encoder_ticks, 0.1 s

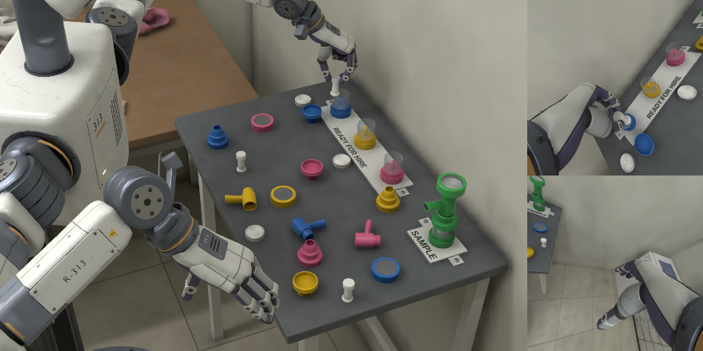R joints 117 88 -85 135 86 -86 47, 400 -330 319, 0 0 -100, 100 0 0, 96, tips 15 -12 123, 21 106 124, 4 106 125, -13 107 122, -28 104 102. L joints 71 92 -81 103 73 -46 26, 498 518 130, 0 -1 -100, -99 -12 0, 15, tips 15 -30 124, 24 -60 125, 6 -60 125, -10 -40 62, -21 -39 55. Torso joints 736. Base. Camera 561 -1046 1186, -11 74 -66, 99 14 -1
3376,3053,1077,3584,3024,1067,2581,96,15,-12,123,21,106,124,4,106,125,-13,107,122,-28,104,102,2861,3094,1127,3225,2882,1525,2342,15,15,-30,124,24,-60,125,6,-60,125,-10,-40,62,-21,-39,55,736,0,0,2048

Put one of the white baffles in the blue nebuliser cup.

3376,3053,1078,3584,3025,1067,2581,96,15,-12,123,21,106,124,4,106,125,-13,107,122,-28,104,102,2858,3077,1134,3153,2930,1535,2268,0,16,-42,121,23,-54,123,6,-54,123,-10,-40,59,-21,-40,54,736,0,0,2048
